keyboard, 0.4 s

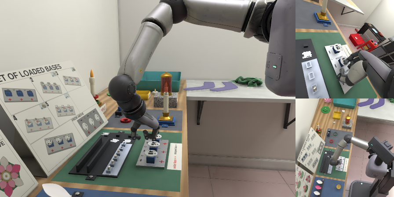R -18 301 664, -22 96 20, 93 14 35, 7, tips 14 25 90, 15 54 92, 5 37 62, -8 34 56. Base. Camera 353, 0 25 97, 100 1 0

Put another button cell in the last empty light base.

> a23 f2 s1 i3 q44 l2 x1
